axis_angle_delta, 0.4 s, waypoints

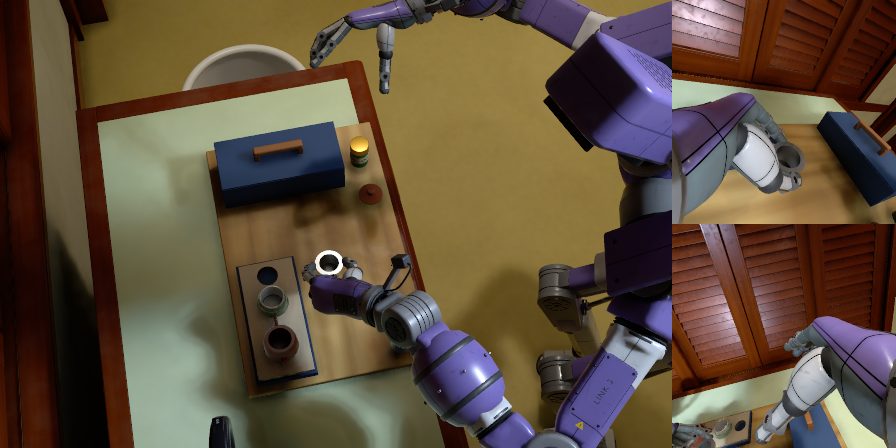R 560 -129 1129, 31 70 -64, 95 -20 23, 96, tips 15 -12 123, 21 106 124, 4 106 125, -13 107 122. L 580 111 920, 18 -77 -62, -97 -22 0, 26, tips 15 -18 124, 15 -73 125, 6 -44 64, -10 -42 57. Base. Camera 482 869 2438, 5 -48 -87, -100 -8 -2

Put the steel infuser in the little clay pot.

right position: 0.0 0.0 0.0
left position: 5.4 8.8 -0.4; rotation: 0.01 -0.02 1.00 15.4; gripper: 1.1; thumb: 0.0 -1.2 -0.2; index: 0.1 1.2 -0.2; middle: 0.0 0.0 0.0; ring: 0.0 -0.1 -0.1
